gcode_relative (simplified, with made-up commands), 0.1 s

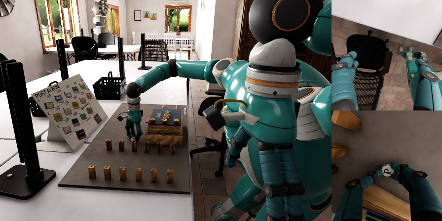R 484 -307 769, 2 -1 -100, 48 -87 2, 17, tips 0 -18 144, 12 17 146, -12 16 146. L 319 424 1053, 0 0 -100, 0 -100 0, 126, tips 0 75 145, 12 -74 147, -12 -74 147. Base. Camera 488 671 1275, -15 -92 -35, -99 15 1

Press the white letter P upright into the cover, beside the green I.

T1 G91 G1 X0.0 Y0.0 Z1.5 A0.0 B0.0 C0.0 S2.4
